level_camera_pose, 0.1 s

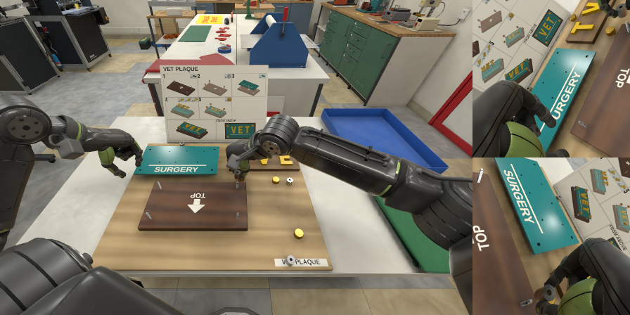R 6 430 373, 0 100 0, -64 0 77, 5, tips 15 33 124, 16 61 125, 6 45 63, -10 43 56, -22 42 51. L -275 369 337, 0 100 -1, -57 -1 -82, 17, tips 15 -25 125, 15 -69 125, 6 -44 74, -10 -40 66, -21 -39 60. Base. Camera 533, 0 70 71, 100 0 0
R501607343500600500436500577005t500500500i500500500m500500500r500500500l500500500 L431592334500600499443499418017t500500500i500500500m500500500r500500500l500500500 B500500500

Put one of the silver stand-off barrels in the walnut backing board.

R502608343500600500436500577000t501511497i501490497r500499500 Lr500500501
